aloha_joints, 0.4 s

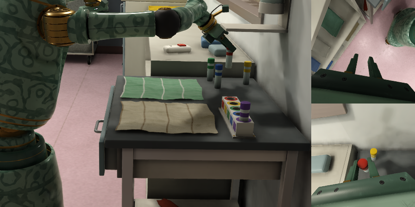R joints 113 31 -92 76 -151 79 43, 790 -227 917, 72 -15 -68, -21 -98 -1, 26. L joints 110 52 -68 137 -130 132 -53, 422 198 921, 17 0 -99, -99 0 -17, 30. Torso joints 153. Base. Camera -284 -1596 1258, 46 83 -32, 88 -48 3
[1.914, 0.911, -1.190, 2.390, -2.278, 2.295, -0.931, 0.27, 1.965, 0.545, -1.597, 1.324, -2.632, 1.378, 0.744, 0.23, 0.153, 0.000, 0.000, 0.000]

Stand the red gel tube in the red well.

[1.914, 0.910, -1.190, 2.390, -2.278, 2.296, -0.930, 0.27, 2.104, 0.666, -1.593, 1.525, -2.595, 1.537, 0.692, 0.21, 0.153, 0.000, 0.000, 0.000]
